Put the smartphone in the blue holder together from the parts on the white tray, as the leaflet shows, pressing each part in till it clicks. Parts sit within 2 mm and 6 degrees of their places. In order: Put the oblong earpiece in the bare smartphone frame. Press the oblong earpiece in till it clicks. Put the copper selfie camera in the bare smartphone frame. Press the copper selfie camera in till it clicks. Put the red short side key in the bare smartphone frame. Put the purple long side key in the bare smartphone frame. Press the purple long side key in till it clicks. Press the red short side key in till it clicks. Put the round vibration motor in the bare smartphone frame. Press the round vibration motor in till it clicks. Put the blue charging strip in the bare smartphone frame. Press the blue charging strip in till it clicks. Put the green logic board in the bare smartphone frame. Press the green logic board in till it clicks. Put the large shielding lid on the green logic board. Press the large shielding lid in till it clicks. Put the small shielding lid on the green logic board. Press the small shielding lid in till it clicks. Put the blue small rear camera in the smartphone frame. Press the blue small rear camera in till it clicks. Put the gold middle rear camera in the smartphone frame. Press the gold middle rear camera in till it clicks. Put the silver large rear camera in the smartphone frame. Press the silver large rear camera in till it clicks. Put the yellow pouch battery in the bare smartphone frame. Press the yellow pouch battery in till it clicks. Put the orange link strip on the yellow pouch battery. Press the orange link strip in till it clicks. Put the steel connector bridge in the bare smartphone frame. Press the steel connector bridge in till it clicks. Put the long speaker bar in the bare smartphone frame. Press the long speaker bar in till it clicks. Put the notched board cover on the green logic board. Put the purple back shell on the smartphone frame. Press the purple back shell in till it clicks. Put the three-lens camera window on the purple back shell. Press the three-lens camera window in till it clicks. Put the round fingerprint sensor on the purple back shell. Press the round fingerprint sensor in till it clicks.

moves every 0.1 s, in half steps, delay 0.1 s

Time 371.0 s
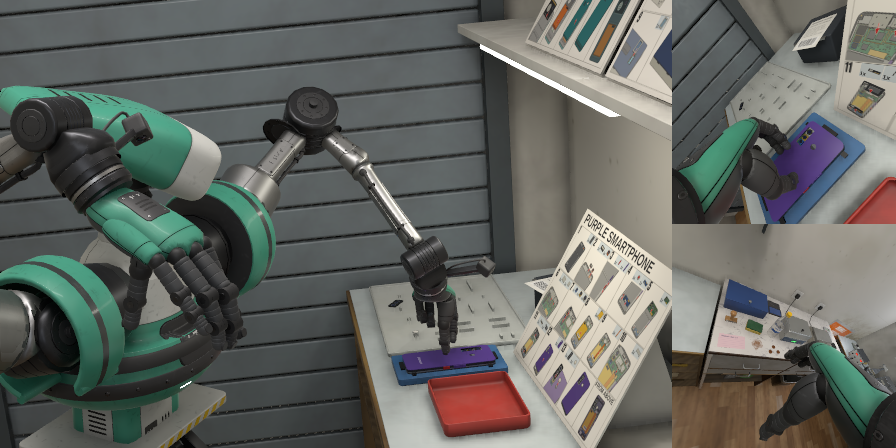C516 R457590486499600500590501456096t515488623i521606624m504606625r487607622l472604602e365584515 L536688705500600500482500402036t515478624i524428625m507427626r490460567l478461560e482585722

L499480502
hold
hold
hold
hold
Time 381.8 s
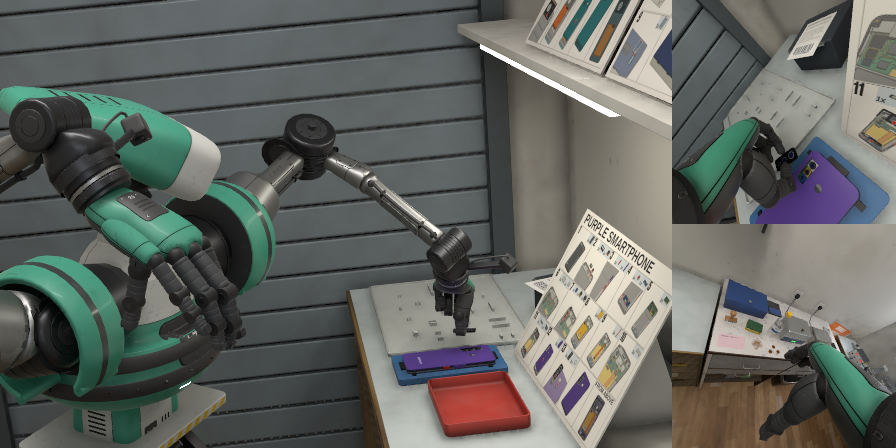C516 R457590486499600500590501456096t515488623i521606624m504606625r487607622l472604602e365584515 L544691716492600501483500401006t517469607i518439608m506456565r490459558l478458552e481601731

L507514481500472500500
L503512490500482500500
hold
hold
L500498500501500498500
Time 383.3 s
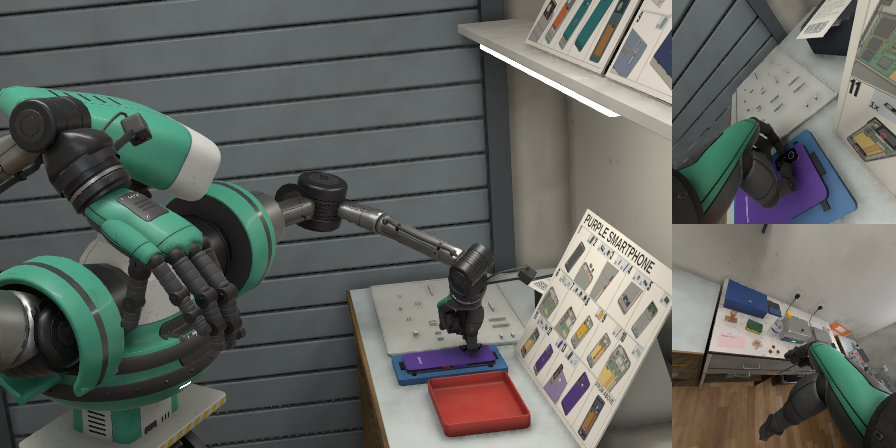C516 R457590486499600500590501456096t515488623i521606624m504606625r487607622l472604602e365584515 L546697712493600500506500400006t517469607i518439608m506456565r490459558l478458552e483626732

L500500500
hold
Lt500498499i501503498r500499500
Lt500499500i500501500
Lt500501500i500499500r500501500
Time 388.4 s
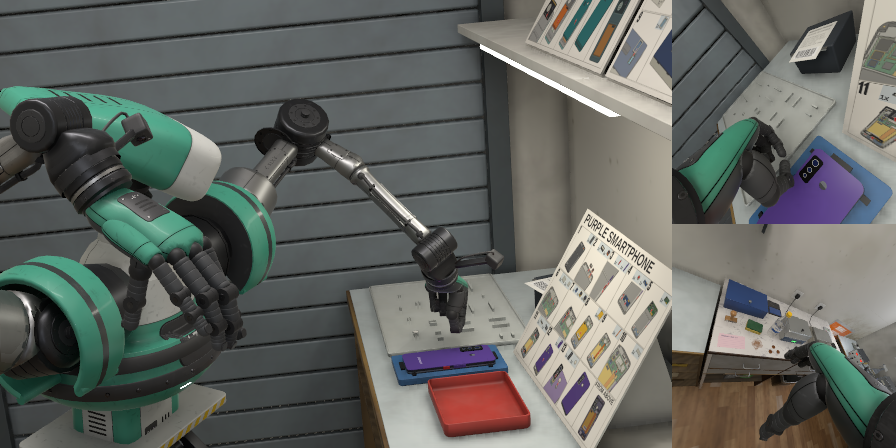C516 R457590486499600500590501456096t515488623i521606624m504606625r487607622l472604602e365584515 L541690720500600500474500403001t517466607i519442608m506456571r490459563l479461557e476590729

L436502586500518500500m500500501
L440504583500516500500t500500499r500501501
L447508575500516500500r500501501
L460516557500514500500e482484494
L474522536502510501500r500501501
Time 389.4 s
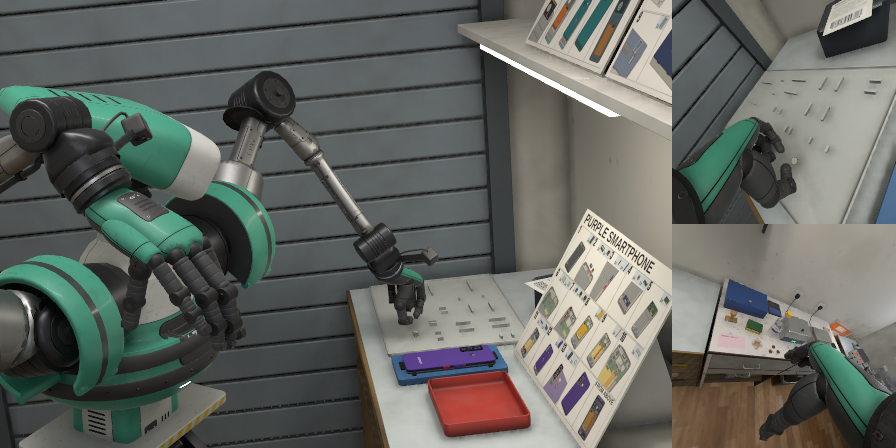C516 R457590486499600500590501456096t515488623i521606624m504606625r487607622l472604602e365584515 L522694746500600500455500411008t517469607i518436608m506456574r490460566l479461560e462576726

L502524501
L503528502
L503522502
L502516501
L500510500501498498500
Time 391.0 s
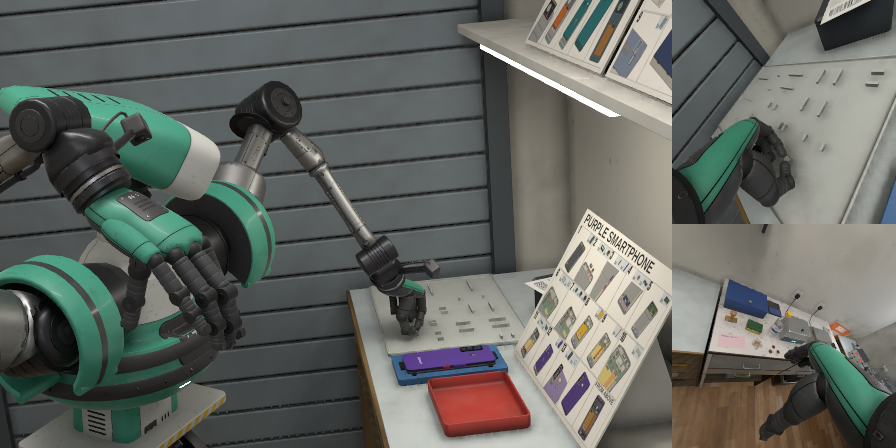C516 R457590486499600500590501456096t515488623i521606624m504606625r487607622l472604602e365584515 L523700746500600500456500410001t517466606i518443609m506456574r490460566l479461559e464582729

L501498498
L499494497i501505498m500500497r500500497l501499497
L500490500t500497499m500500497r500500497l500500497
L500486500m500500497l500500498
L500482500m500500497r500500497l500499498
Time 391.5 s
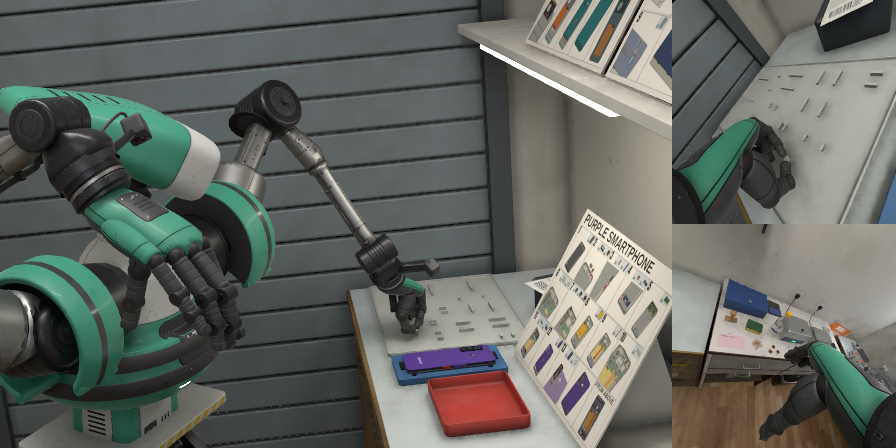C516 R457590486499600500590501456096t515488623i521606624m504606625r487607622l472604602e365584515 L523699746500600500456500410001t518466606i519444608m507456569r490460561l479461555e464581729

L500478500t500496498m500500497r500499498
L500482500
L500490500m500499498r500499499l500499499
hold
hold
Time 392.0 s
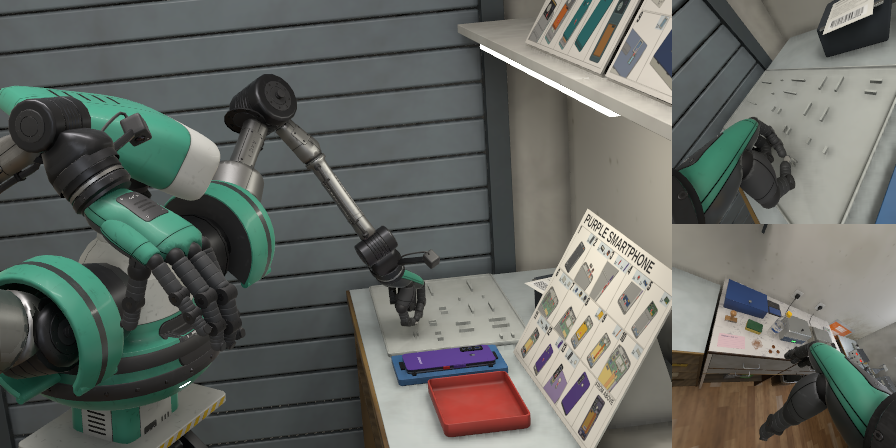C516 R457590486499600500590501456096t515488623i521606624m504606625r487607622l472604602e365584515 L523695746500600500456500410001t518466606i519444608m507456565r490459559l479459553e462578727

Lm500500499r499499499l500500499
L503490495500504500500
L510476483500510500500
L523468460500516500500
L538474434500522500500
L547484419500526500500
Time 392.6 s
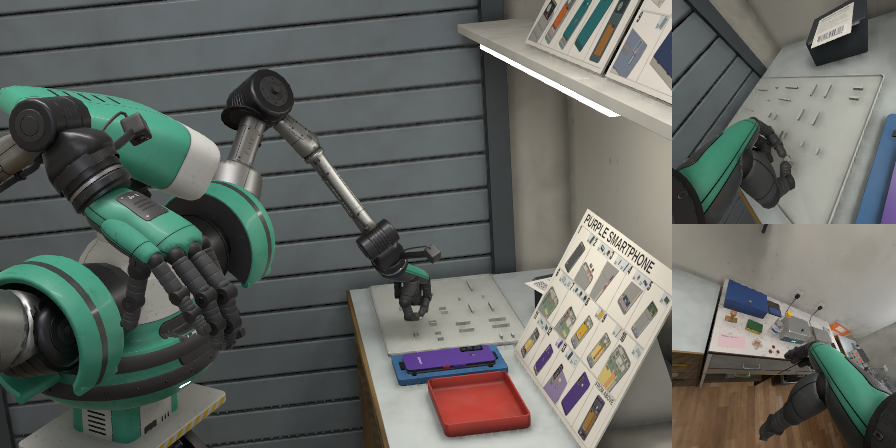C516 R457590486499600500590501456096t515488623i521606624m504606625r487607622l472604602e365584515 L526691741500600500449500414001t518466606i519444608m507455564r490458558l478459552e461576725

L551492412500528500500e524510498
L553498413500530500500
L553502413499530502500
L551502416498528499500
L546508421498528499500
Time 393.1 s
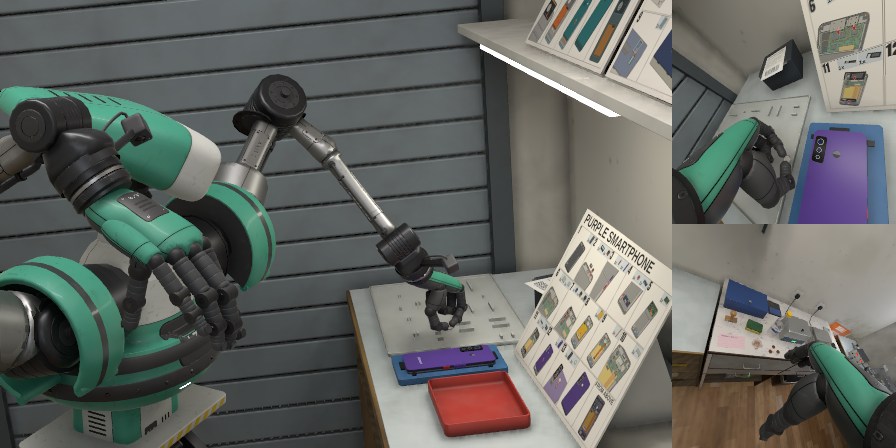C516 R457590486499600500590501456096t515488623i521606624m504606625r487607622l472604602e365584515 L539690718499600500429500429001t518466606i519444608m507455564r490458558l478459552e467579725

L537514436500526500500
L525524457500520500500
L516522477498512499500
hold
hold
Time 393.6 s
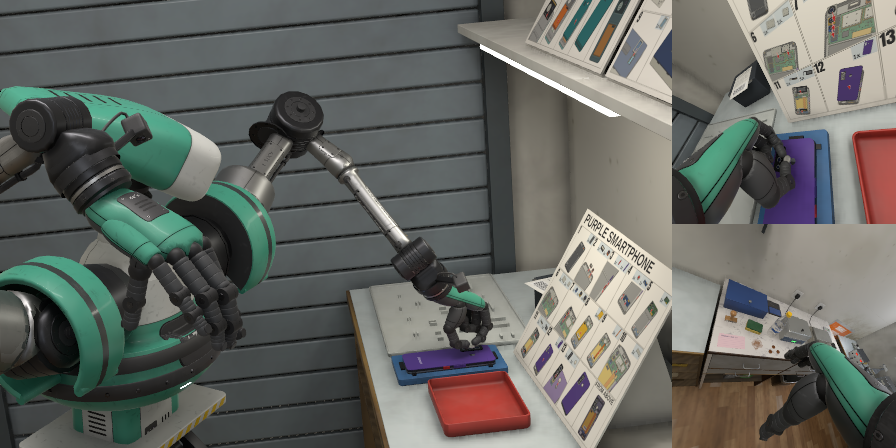C516 R457590486499600500590501456096t515488623i521606624m504606625r487607622l472604602e365584515 L547694706499600500418499443001t518466606i519444608m507455564r490458558l478459552e474588728

hold
hold
L500506500501500498500
L500512500
L497514501
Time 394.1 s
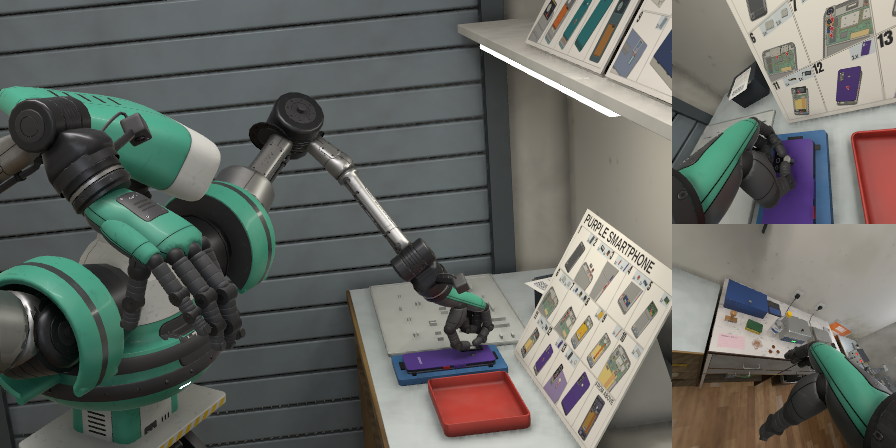C516 R457590486499600500590501456096t515488623i521606624m504606625r487607622l472604602e365584515 L546695706500600500418500443001t518466606i519444608m507455564r490458558l478459552e475588728

L499512502
L499508502
L500506500
hold
hold
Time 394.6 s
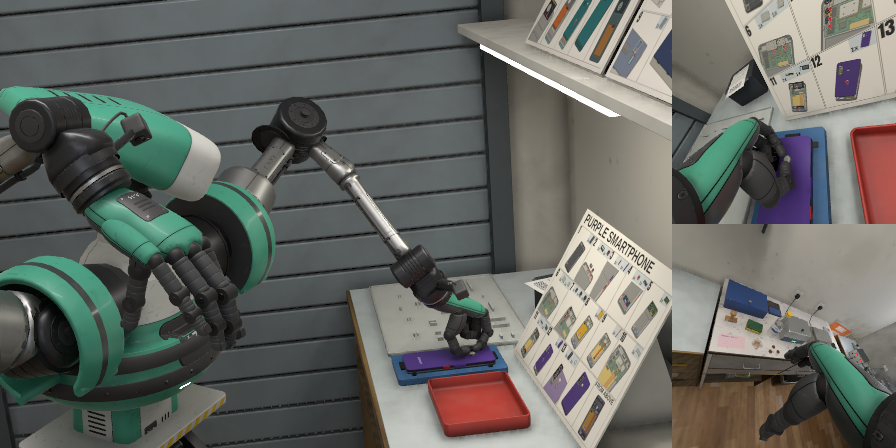C516 R457590486499600500590501456096t515488623i521606624m504606625r487607622l472604602e365584515 L546698706500600500418500443001t518466606i519444608m507455564r490458558l478459552e476590729

hold
Lt500498498i500502499
Lt499500500i500501500
Lt500501500i500499500
Lt500502500i500498499
Lt501503500i500497500
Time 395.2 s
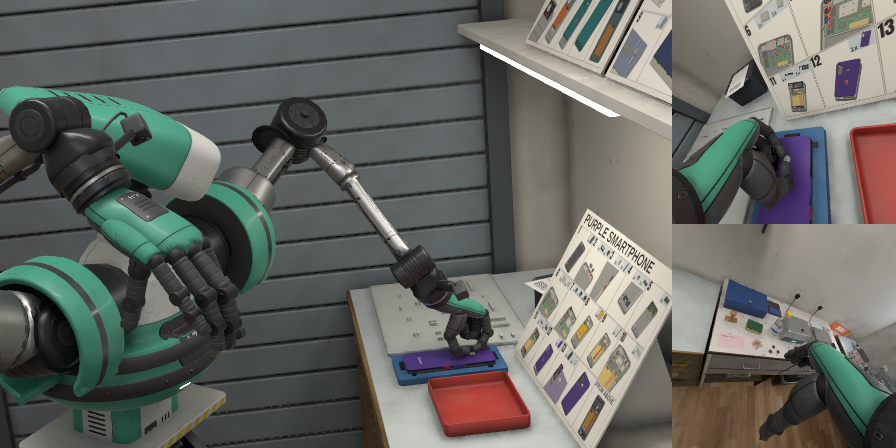C516 R457590486499600500590501456096t515488623i521606624m504606625r487607622l472604602e365584515 L546697706500600500418500443002t517466606i519444609m507455564r490458558l478459552e476591729

Lt500503500i499495500m500501504r500500502l500501503
Lt500501500m500501507
Lt500499500m500501507r500501506
L500496500m500500505l501502503
L500490500r500501505l501501503
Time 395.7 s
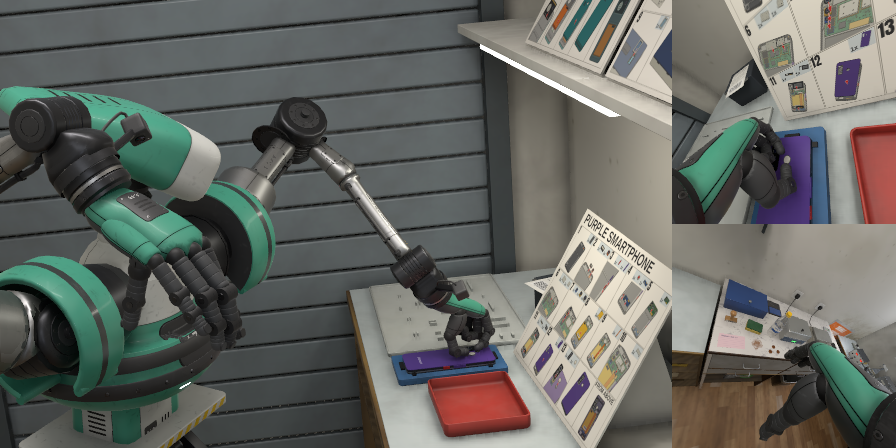C516 R457590486499600500590501456096t515488623i521606624m504606625r487607622l472604602e365584515 L546697706500600500418500443006t518469606i518438608m507457571r490459561l478460555e476591729

L498482499t500495500i501506500m500500502l501500504
L498476499500502500500e494474490
L498472499i501506499
L500472500i501506499
L500480500t500499500
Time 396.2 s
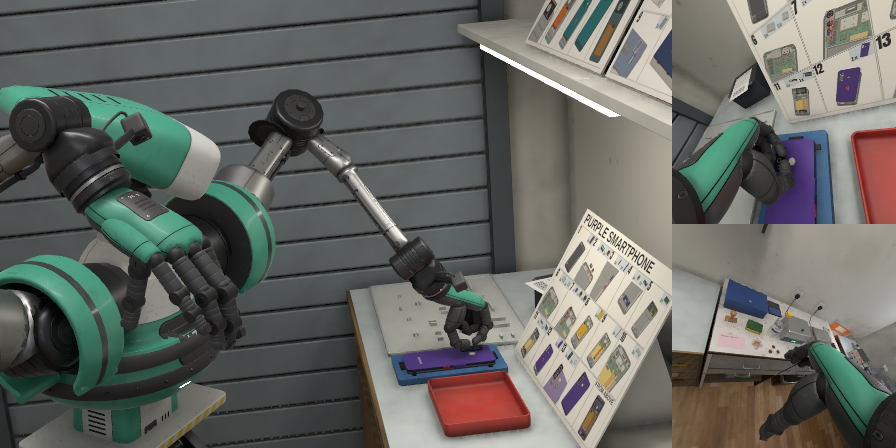C516 R457590486499600500590501456096t515488623i521606624m504606625r487607622l472604602e365584515 L546693706500600500418500443000t518464606i519444608m507457574r490460566l479461559e474586727

Lt500499500i500504500
Lt500497500
Lt500496500i500501500
Lt500495500
L500506500t500500499
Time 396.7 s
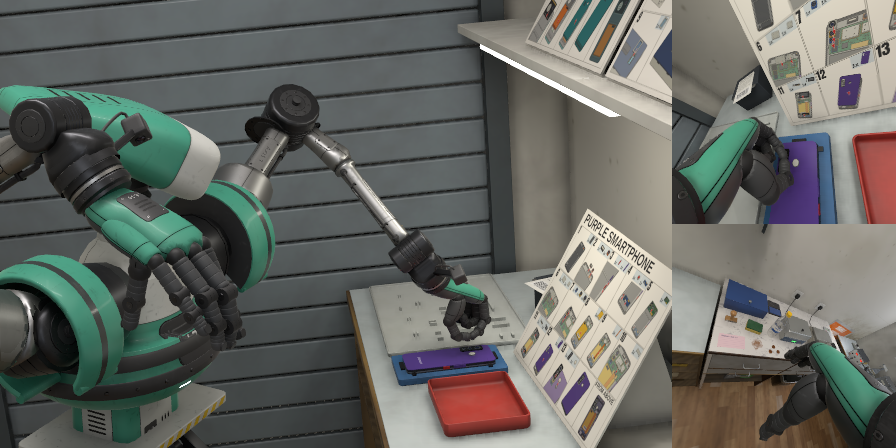C516 R457590486499600500590501456096t515488623i521606624m504606625r487607622l472604602e365584515 L546690706500600500418500443000t518461607i519449608m507457574r490460566l479461559e473584727

L502518501t500498498i500503498m500500499r500500499l500500499
L502528501501500503500m500500497r500500497l500500497
L502528501
L500524500m500500497r500500497l501500498
L500516500m500500497r500499498l501499498
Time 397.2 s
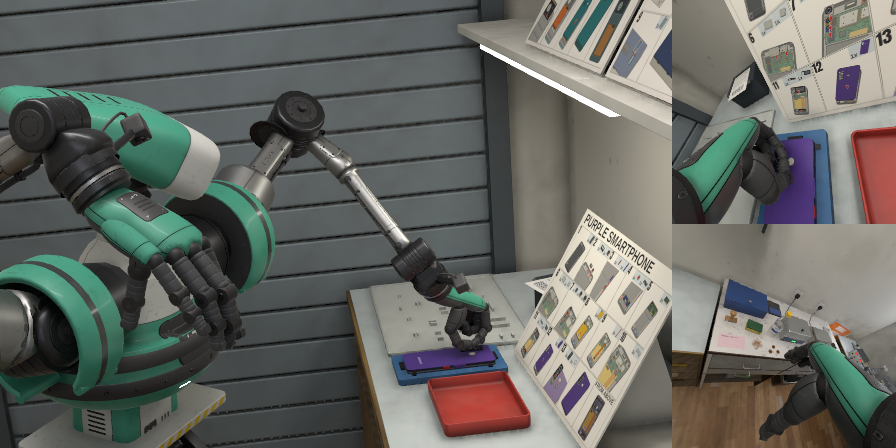C516 R457590486499600500590501456096t515488623i521606624m504606625r487607622l472604602e365584515 L546695706499600500417499444000t517461606i519449608m507457571r490460563l478461557e475588728

L500512500r500499498
L500510500
L500508500t501497499i501503499
Lt501496499i501504499m500499498r500499498l500500499
Ll500500498
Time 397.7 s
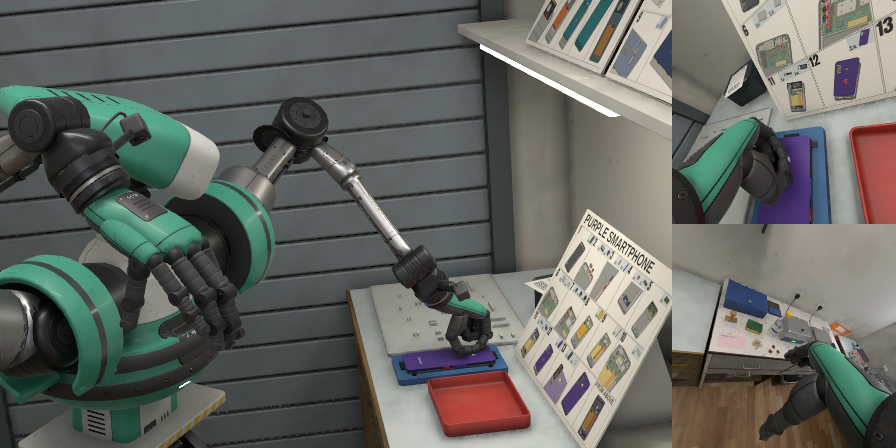C516 R457590486499600500590501456096t515488623i521606624m504606625r487607622l472604602e365584515 L547698706499600500418500443000t517460606i519449607m507457569r490459561l479460555e476591729

L498506499m500500497r500499498
Lm500500498r500499498l500499498
L498500499
L498490499
L498476499i500503498
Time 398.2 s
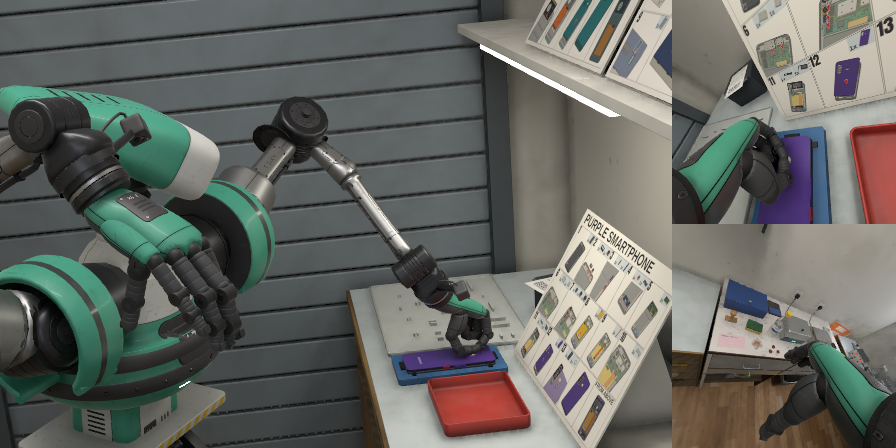C516 R457590486499600500590501456096t515488623i521606624m504606625r487607622l472604602e365584515 L546698706499600500418500443000t518460606i520450608m507456565r490457558l478459552e476590729

L500462500t500496498m500500499
L500458500
L498462499
L500472500
hold
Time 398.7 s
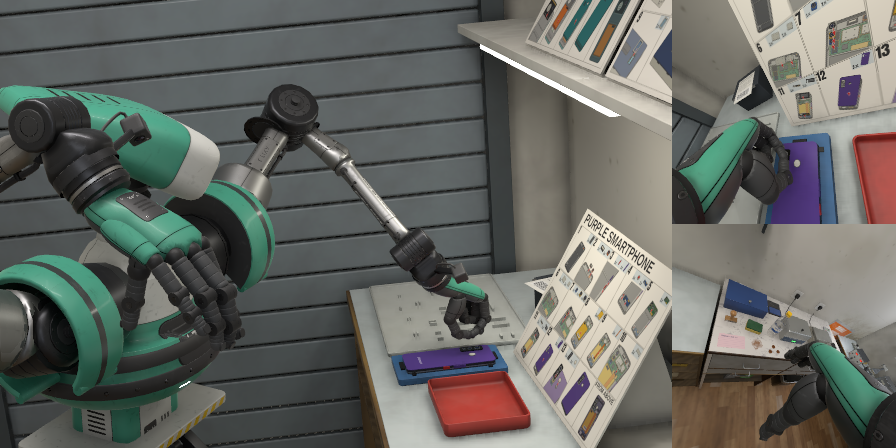C516 R457590486499600500590501456096t515488623i521606624m504606625r487607622l472604602e365584515 L546689706499600500418500443000t517460606i519450608m507456564r490457558l478459552e473584727

hold
L500500500t500498499i500502499m500500501l501500501
Lm499500502r500501501l501501501
L500490500t500501500i500499500r500501502l501500501
L500476500t499509503i498488501m500501503r500501504l501501503e490478489
L498456499t499518501i498478500m500500507r500500504l500501503e480464483
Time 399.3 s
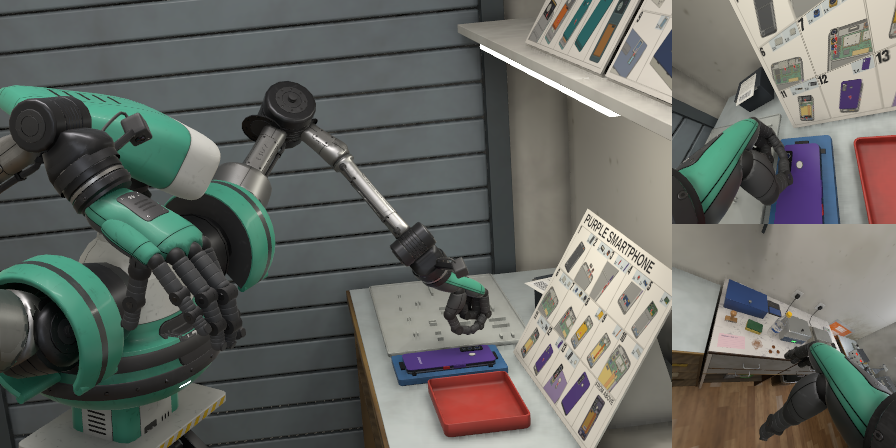C516 R457590486499600500590501456096t515488623i521606624m504606625r487607622l472604602e365584515 L547687706499600500418499443000t517461607i519448608m506456566r490458559l479459553e472583726

L496440500t499521500i497478500r500500504e468456479
L492428498t499513499i498485499m500500505l500500502e453462489
L486424496t500506499i499494499r500500502l500500502e441480505
L473428491e433498519
L457442486r500501501l500500502e429510526
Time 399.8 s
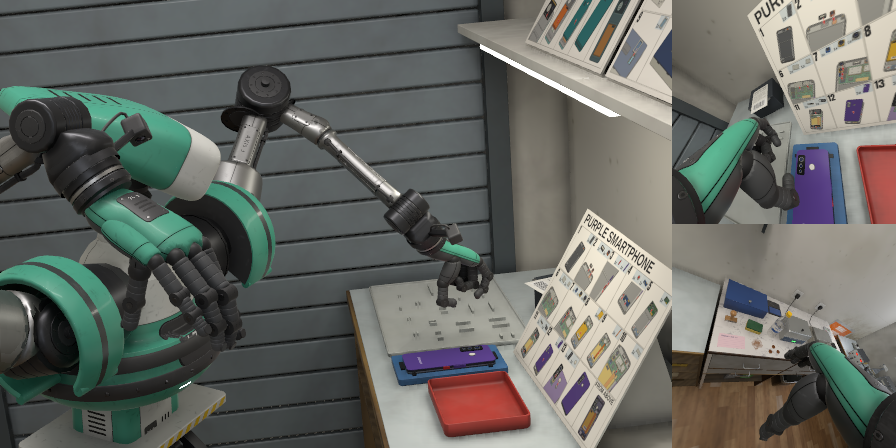C516 R457590486499600500590501456096t515488623i521606624m504606625r487607622l472604602e365584515 L544670706500600500418500443027t516482607i516423607m506457574r490459564l478460557e462574724

L447460483r500501501e435516524
L447478480e446518522
L452492483r500501501l500501501e458518517
L461498487e470514512
L476500490e482510508
